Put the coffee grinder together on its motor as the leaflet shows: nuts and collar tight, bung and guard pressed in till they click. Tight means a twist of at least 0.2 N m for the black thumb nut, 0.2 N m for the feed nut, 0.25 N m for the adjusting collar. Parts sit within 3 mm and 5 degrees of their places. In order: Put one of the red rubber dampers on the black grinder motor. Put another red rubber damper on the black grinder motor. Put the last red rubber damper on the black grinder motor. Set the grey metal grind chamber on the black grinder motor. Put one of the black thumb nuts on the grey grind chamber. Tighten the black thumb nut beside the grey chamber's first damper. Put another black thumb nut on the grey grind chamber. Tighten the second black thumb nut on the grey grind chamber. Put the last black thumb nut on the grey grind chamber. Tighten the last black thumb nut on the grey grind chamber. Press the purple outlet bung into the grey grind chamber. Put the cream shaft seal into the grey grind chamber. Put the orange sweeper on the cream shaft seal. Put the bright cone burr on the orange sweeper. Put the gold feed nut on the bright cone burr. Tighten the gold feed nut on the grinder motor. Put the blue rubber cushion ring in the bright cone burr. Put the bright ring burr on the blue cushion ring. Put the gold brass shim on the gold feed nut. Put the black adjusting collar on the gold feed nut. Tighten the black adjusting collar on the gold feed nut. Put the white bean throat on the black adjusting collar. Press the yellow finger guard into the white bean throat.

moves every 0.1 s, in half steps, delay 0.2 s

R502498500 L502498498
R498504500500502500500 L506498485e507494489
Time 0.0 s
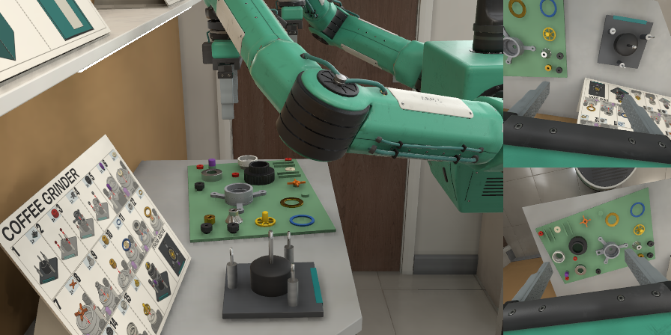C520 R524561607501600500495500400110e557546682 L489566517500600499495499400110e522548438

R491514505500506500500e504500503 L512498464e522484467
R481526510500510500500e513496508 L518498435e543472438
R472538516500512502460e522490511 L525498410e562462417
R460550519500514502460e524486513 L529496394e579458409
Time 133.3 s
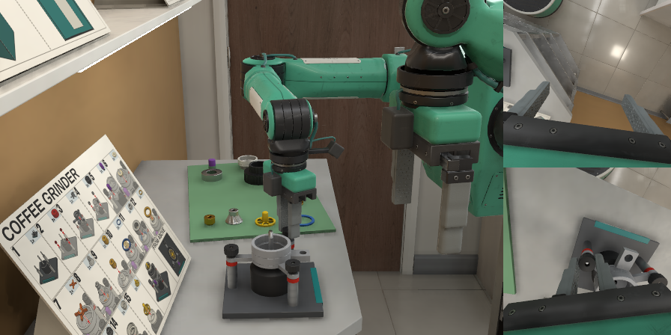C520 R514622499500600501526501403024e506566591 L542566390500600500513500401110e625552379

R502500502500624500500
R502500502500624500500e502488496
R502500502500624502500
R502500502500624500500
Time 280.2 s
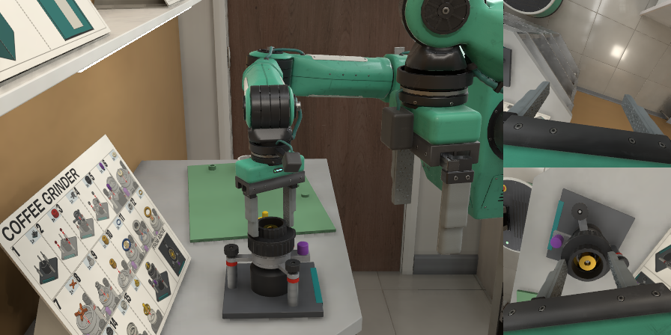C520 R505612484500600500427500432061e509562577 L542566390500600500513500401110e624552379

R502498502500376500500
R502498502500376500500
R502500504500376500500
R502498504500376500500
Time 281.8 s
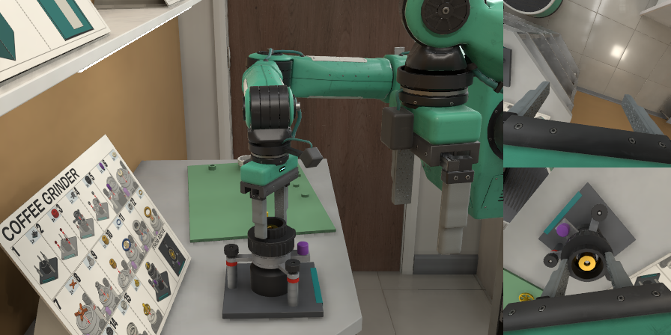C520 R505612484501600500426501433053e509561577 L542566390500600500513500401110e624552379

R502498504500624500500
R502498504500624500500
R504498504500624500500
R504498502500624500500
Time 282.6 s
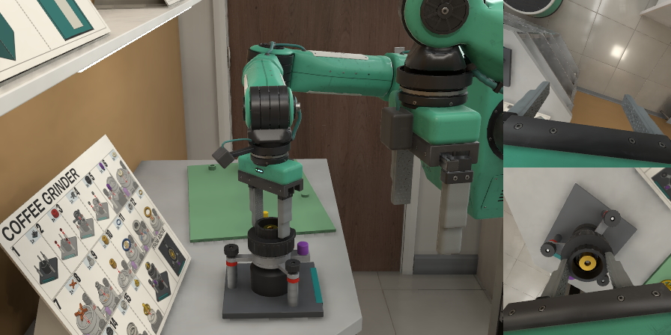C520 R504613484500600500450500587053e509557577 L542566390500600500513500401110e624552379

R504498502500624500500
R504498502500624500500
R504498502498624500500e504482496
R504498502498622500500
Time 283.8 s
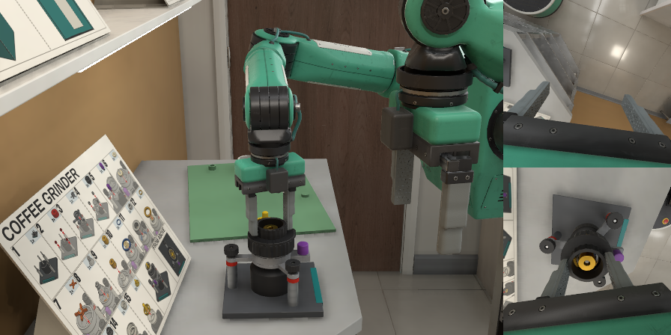C520 R504613484500600501594499533053e511551577 L542566390500600500513500401110e624552379

R500498504500378500500
R500498502498380500500
R502498502498380502500
R502498502500380502500
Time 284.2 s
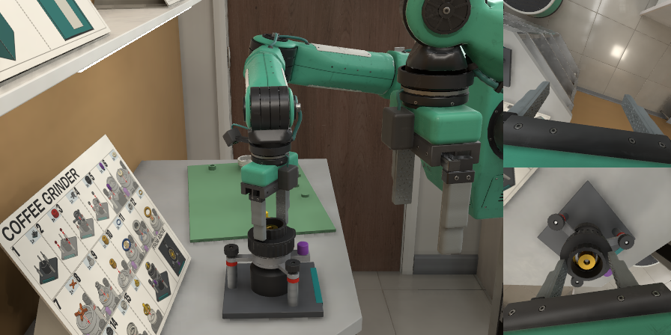C520 R505613484501600501538499593062e510555577 L542566390500600500513500401110e624552379

R502496502500380500500
R502498502500382500500
R502498502500380500500
R502498504500382500500
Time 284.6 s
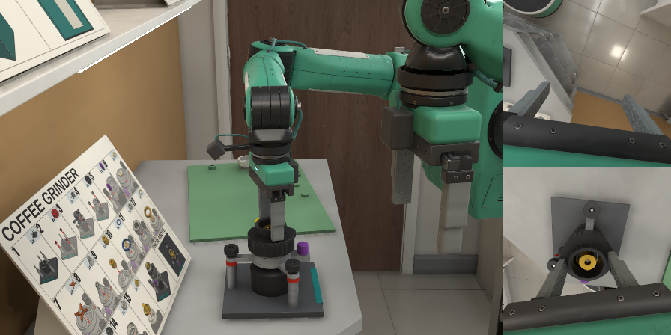C520 R505612484501600500454500589062e509557577 L542566390500600500513500401110e624552379

R502498502500380500500
R502498502500378500500
R502498502498380500500
R502498502498382500500
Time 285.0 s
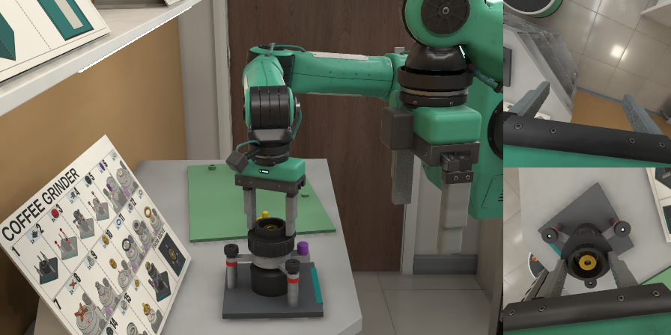C520 R505613484501600501403500523062e509560576 L542566390500600500513500401110e624552379

R502498504500382502500
R502498502500380502500
R502498502500380500500
R502498502500380500500
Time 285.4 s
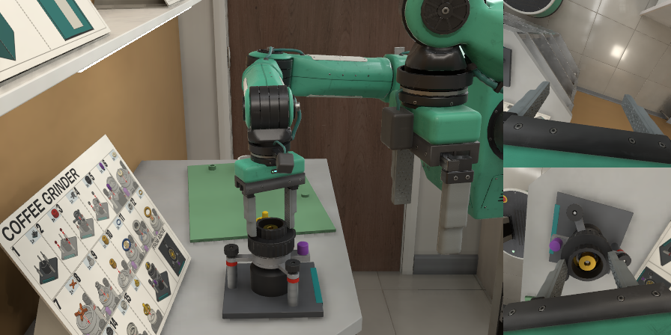C520 R505613484500600500419500441062e509562577 L542566390500600500513500401110e624552379

R502498502500396500460
R502498502500474500460
R502500502500560500460
R502500502500608500500
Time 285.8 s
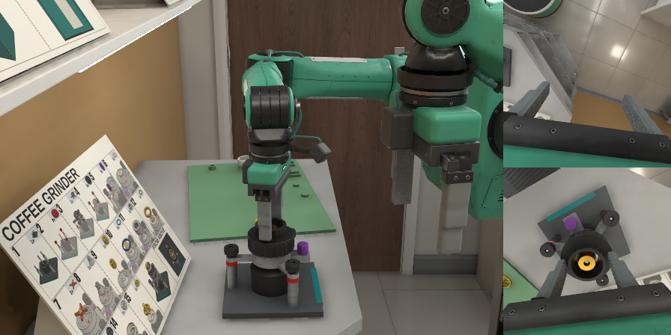C520 R505612484501600500482500402062e509563577 L542566390500600500513500401110e624552379

R504498502500618500500
R502498502500616500460
R502498502500616500490
R502498502500616500490
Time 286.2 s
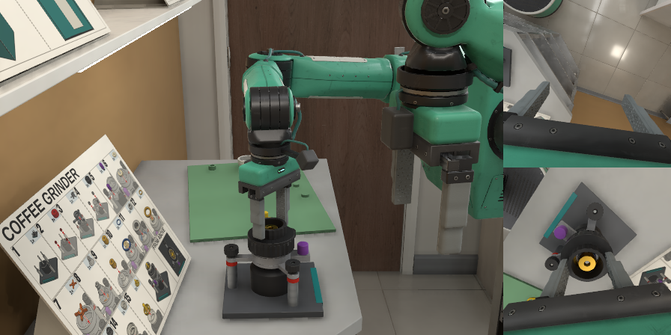C520 R505613484501600500420501440054e509561577 L542566390500600500513500401110e624552379

R504498502500618500490
R504498502500618500500
R504498502500616500500
R504498502500618500500
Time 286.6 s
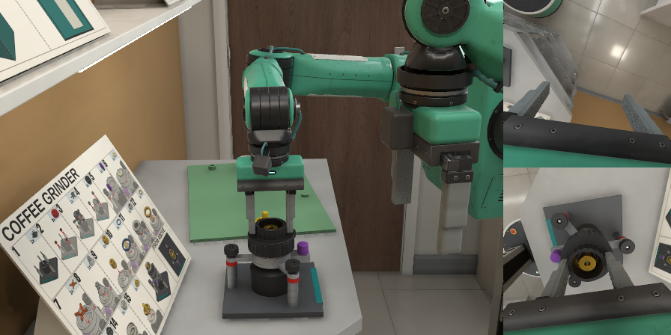C520 R504613484501600500402501519054e509560577 L542566390500600500513500401110e624552379

R504498502500618500500
R504498502500616500500
R504498502500612500500
R504498502500598500500
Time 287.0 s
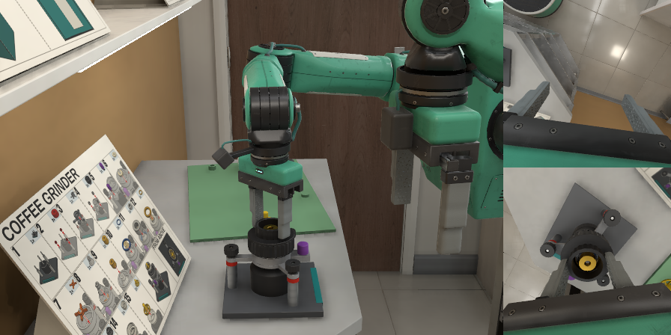C520 R504613484501600500450500586054e509557577 L542566390500600500513500401110e624552379

R504498502500584500500
R504498502500574500500
R504498502500572500500
R504498502500572500500
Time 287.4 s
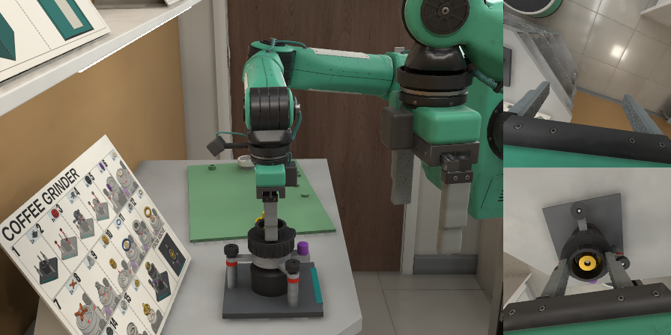C520 R504613484501600500515500599054e510555577 L542566390500600500513500401110e624552379

R504498502500572500500
R504498502500572500500
R504498502500568500500
R504498502500544500500
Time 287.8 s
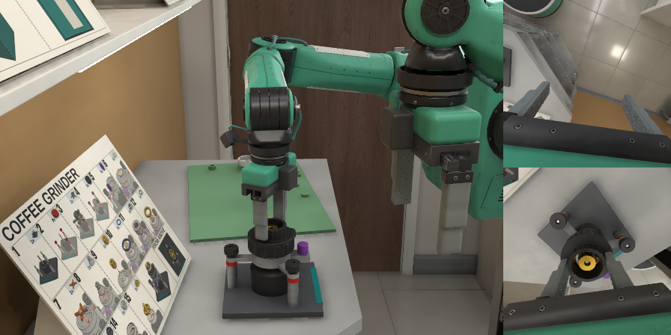C520 R504613484501600500562499578054e510554577 L542566390500600500513500401110e624552379

hold
hold
hold
R504498502500524500500
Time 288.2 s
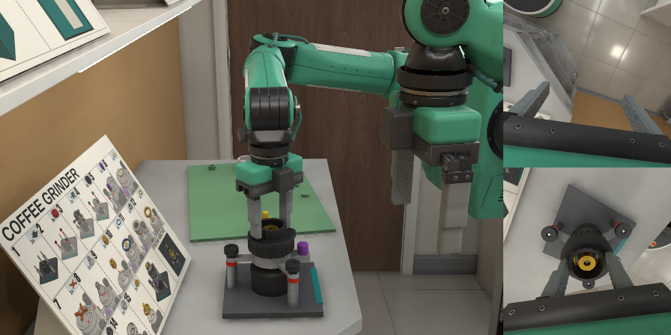C520 R504613484501600500580499560054e510553577 L542566390500600500513500401110e624552379

R504498502500548500500
R504498502500558500500
R504498502500556500500
R504498502500538500500
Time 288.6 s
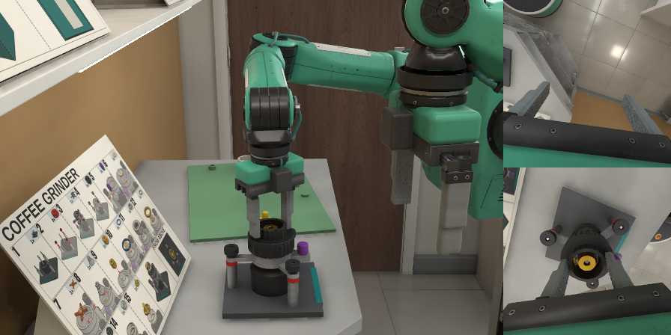C520 R504613484501600500591499541054e510552577 L542566390500600500513500401110e624552379

R502498502500498500500
hold
hold
hold
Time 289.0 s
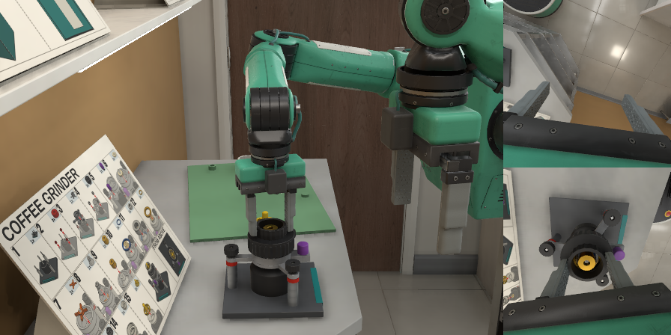C520 R505613484500600500597499526054e511551576 L542566390500600500513500401110e624552379

hold
R502498504500496500514
R502498504500496500508
hold
R502482502
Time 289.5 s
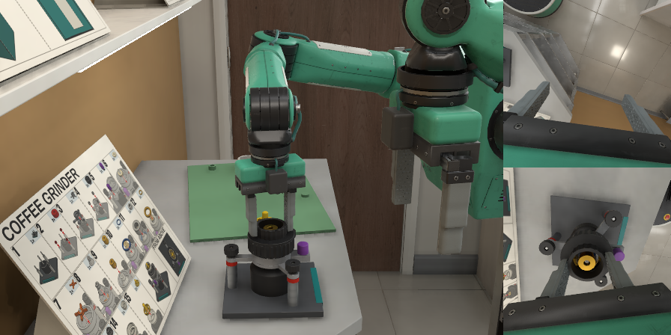C520 R505613484501600500596499527067e511551577 L542566390500600500513500401110e624552379

R502460504
R500450536500490500500
R498456580500478500500
R494476618500468500500
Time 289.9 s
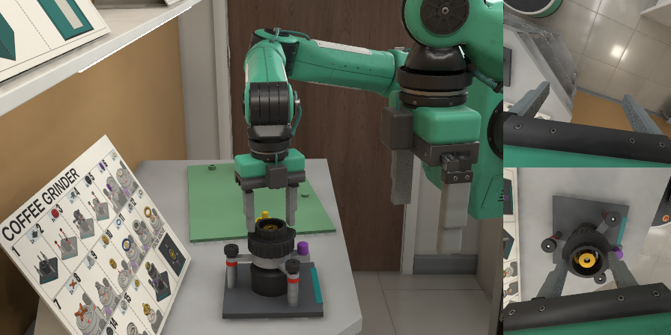C520 R504608485501600501596499529062e511548579 L542566390500600500513500401110e624552379

R492500636500462500500
R491514638500456500500
R494518636500452500510
R495518638502448500500
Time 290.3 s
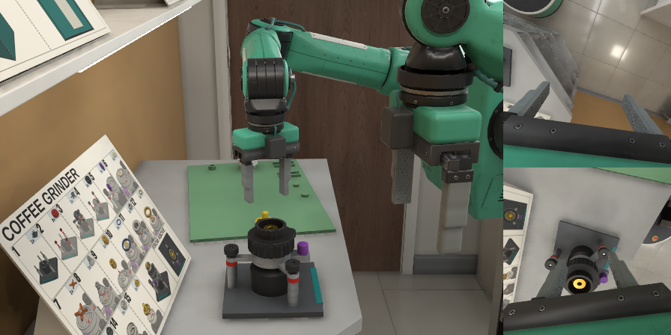C520 R503605509500600500586500551062e508548605 L542565390500600500513500401110e624552379

R495518640502446500500
R493516640502444500500
R491518640502440500500
R493518640502438498500
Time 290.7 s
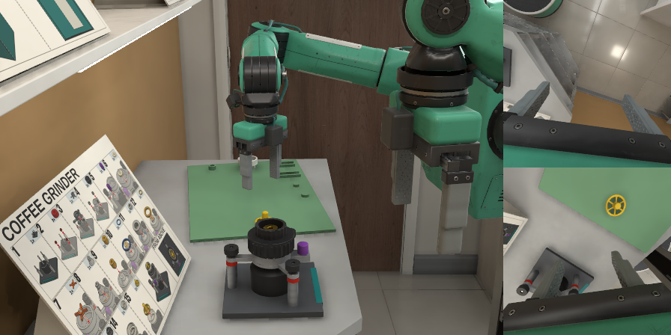C520 R501609537500600500562500579072e512553632 L542566390500600500513500401110e624552379

R493518640502438498500
R493516640502436500500
R493518638502436500500e575520610
R493518638502436500500
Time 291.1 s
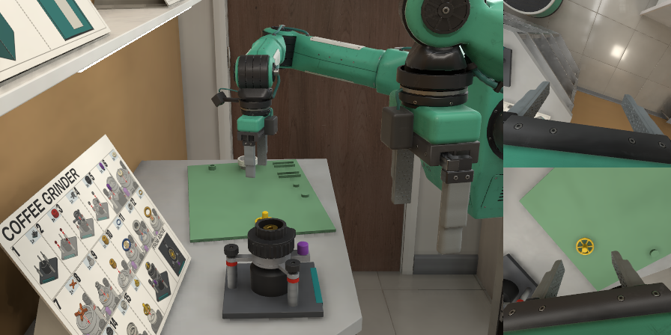C520 R500613565501600500522500598072e524560658 L542566390500600500513500401110e624552379

R493516638500436500500
R493516640500436500500
R493518640502438500500
R493518638502440500500
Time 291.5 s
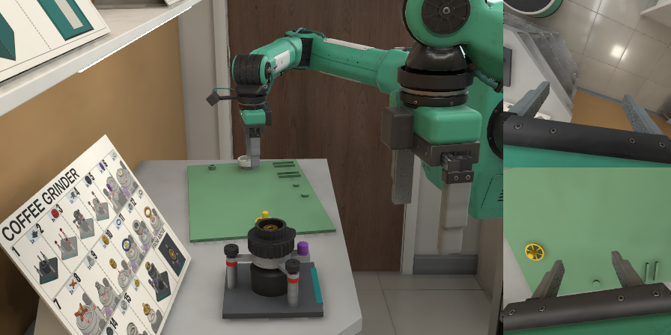C520 R498616594500600500476501597072e542565679 L542566390500600500513500401110e624552379

R492516636502442500500e589514556
R493518638502444500500e588510548
R494518634502448500500
R494524618502452500500
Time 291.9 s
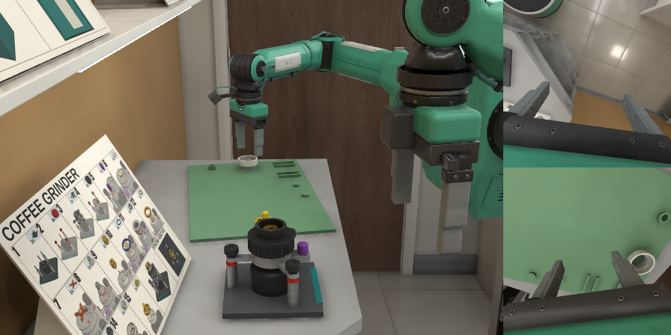C520 R496621622500600500438500578072e562568691 L542566390500600500513500401110e624552379

R495534596502456500500
R499538562502460500500
R498534532500466500500
R501522512500476500500
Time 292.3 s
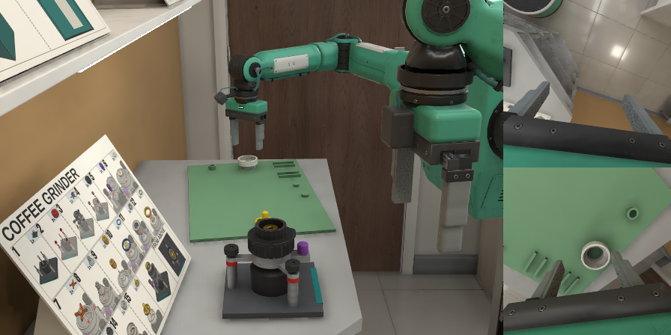C520 R495627645500600500416500554072e573571696 L542565391500600500513500401110e624552379

hold
R502500500
hold
hold
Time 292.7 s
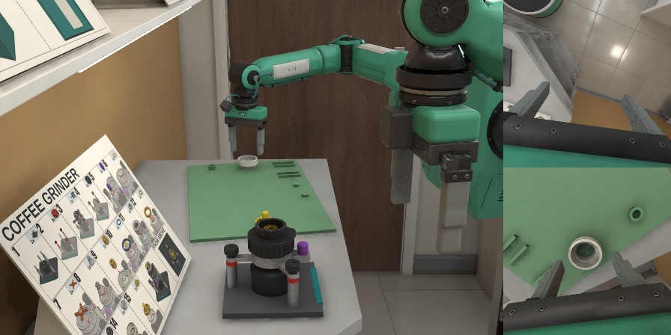C520 R495631647500600500409500541072e574572696 L542566390500600500513500401110e624552379

hold
hold
R502498498
R502498496
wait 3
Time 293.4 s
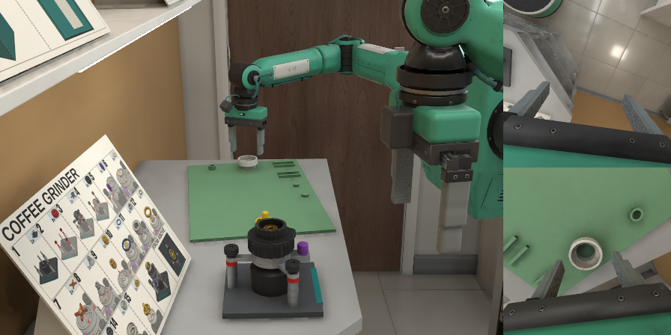C520 R495631647500600500409500541072e573572696 L542566390500600500513500401110e624552379

R504510500
R506520500
R504528500
R502526500
R502522500
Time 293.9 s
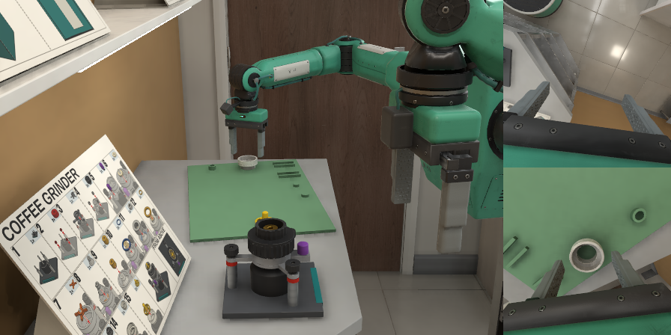C520 R495634647500600500409500541072e573572696 L542566390500600500513500401110e624552379

R502514500
R502506500
hold
hold
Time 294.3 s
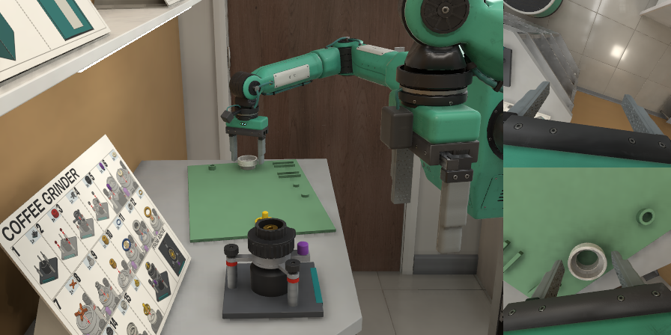C520 R495638647500600500409500541072e573573696 L542566390500600500513500401110e624552379

R502500502500500500477
hold
hold
R502498500
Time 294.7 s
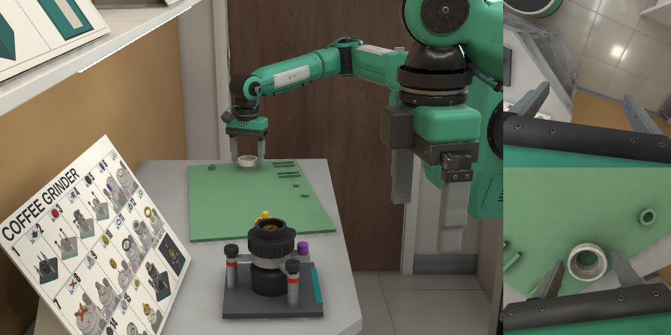C520 R495638647500600500409500541055e573573696 L542566390500600500513500401110e624552379

R502494500
R502474498500498500493
R502450492500494500500
R504424468500492500500
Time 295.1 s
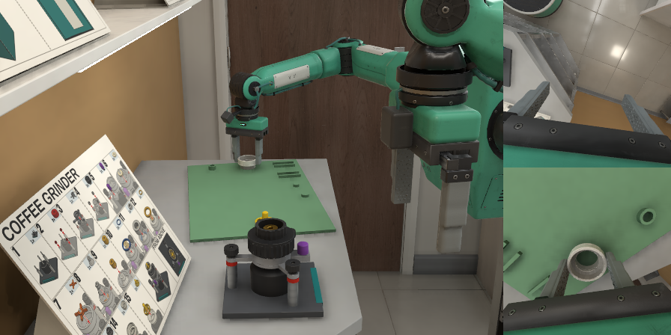C520 R495636647500600500409500541055e573573696 L542566390500600500513500401110e624552379

R505412438500492500500e467478486
R507426402500490500500
R508452378500490500500
R510472366500488498500
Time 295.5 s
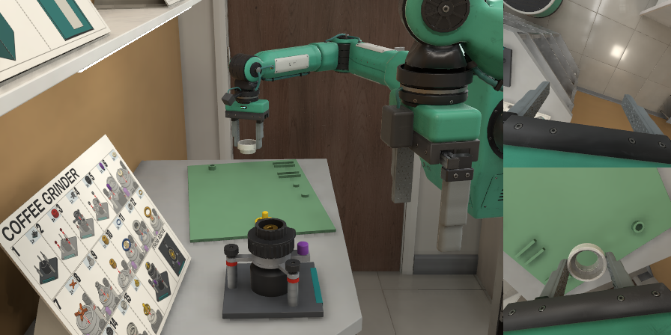C520 R496621635500600500406500535055e567569694 L542565390500600500513500401110e624552379

R508478364500488500500e404480445
R511480362500488500500e403476437
R510480364498488500500e403474427
R510480364498486500500
